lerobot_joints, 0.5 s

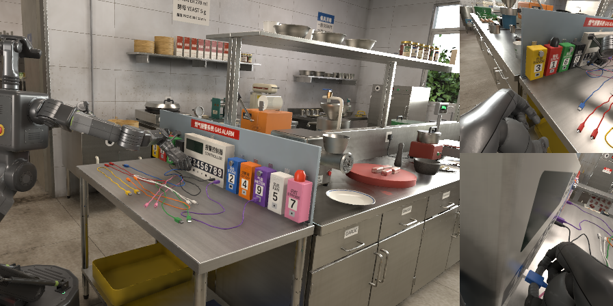R joints 57 66 -60 80 31 -94 133, 486 -618 34, 30 -22 -93, -40 -91 9, 4, tips 19 33 107, 18 59 109, 7 45 62, -10 43 55, -22 42 50. L joints 65 8 -31 57 79 -83 -3, 574 -17 135, -47 -47 -74, -71 70 0, 13, tips 15 -27 124, 15 -66 125, 6 -44 74, -10 -41 66, -21 -39 59. Torso joints 251. Base. Camera -1091 -1430 526, 92 34 -21, 36 -93 6
{"right_j1.pos": 56.7, "right_j2.pos": 65.5, "right_j3.pos": -59.6, "right_j4.pos": 80.2, "right_j5.pos": 30.8, "right_j6.pos": -93.5, "right_j7.pos": 132.7, "right_grip.pos": 4, "right_thumb_x.pos": 19.4, "right_thumb_y.pos": 33.4, "right_thumb_z.pos": 107.3, "right_index_x.pos": 18.1, "right_index_y.pos": 58.5, "right_index_z.pos": 108.7, "right_middle_x.pos": 6.8, "right_middle_y.pos": 45.4, "right_middle_z.pos": 62.5, "right_ring_x.pos": -9.8, "right_ring_y.pos": 43.3, "right_ring_z.pos": 55.4, "right_little_x.pos": -21.8, "right_little_y.pos": 42.2, "right_little_z.pos": 50.5, "left_j1.pos": 65.3, "left_j2.pos": 7.6, "left_j3.pos": -30.6, "left_j4.pos": 56.7, "left_j5.pos": 79.2, "left_j6.pos": -82.9, "left_j7.pos": -2.7, "left_grip.pos": 14, "left_thumb_x.pos": 15.2, "left_thumb_y.pos": -26.9, "left_thumb_z.pos": 124.4, "left_index_x.pos": 15.3, "left_index_y.pos": -66.3, "left_index_z.pos": 125.5, "left_middle_x.pos": 6.5, "left_middle_y.pos": -43.5, "left_middle_z.pos": 73.8, "left_ring_x.pos": -9.7, "left_ring_y.pos": -40.7, "left_ring_z.pos": 65.9, "left_little_x.pos": -21.5, "left_little_y.pos": -39.0, "left_little_z.pos": 59.3, "t1.pos": 250.7, "forward.pos": 0.0, "left.pos": 0.0, "turn_left.pos": 0.0}

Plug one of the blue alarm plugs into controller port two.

{"right_j1.pos": 59.8, "right_j2.pos": 60.0, "right_j3.pos": -59.2, "right_j4.pos": 71.3, "right_j5.pos": 29.2, "right_j6.pos": -95.5, "right_j7.pos": 132.6, "right_grip.pos": 0, "right_thumb_x.pos": 23.5, "right_thumb_y.pos": 61.9, "right_thumb_z.pos": 87.1, "right_index_x.pos": 24.7, "right_index_y.pos": 32.2, "right_index_z.pos": 87.6, "right_middle_x.pos": 6.8, "right_middle_y.pos": 45.1, "right_middle_z.pos": 62.4, "right_ring_x.pos": -9.9, "right_ring_y.pos": 43.4, "right_ring_z.pos": 55.2, "right_little_x.pos": -22.2, "right_little_y.pos": 42.1, "right_little_z.pos": 50.9, "left_j1.pos": 65.5, "left_j2.pos": 7.4, "left_j3.pos": -30.7, "left_j4.pos": 56.3, "left_j5.pos": 79.2, "left_j6.pos": -82.8, "left_j7.pos": -2.9, "left_grip.pos": 14, "left_thumb_x.pos": 15.4, "left_thumb_y.pos": -26.7, "left_thumb_z.pos": 123.9, "left_index_x.pos": 15.3, "left_index_y.pos": -66.8, "left_index_z.pos": 125.2, "left_middle_x.pos": 6.4, "left_middle_y.pos": -43.5, "left_middle_z.pos": 73.9, "left_ring_x.pos": -9.7, "left_ring_y.pos": -40.7, "left_ring_z.pos": 66.0, "left_little_x.pos": -21.5, "left_little_y.pos": -39.0, "left_little_z.pos": 59.6, "t1.pos": 250.7, "forward.pos": 0.0, "left.pos": -0.1, "turn_left.pos": 0.0}
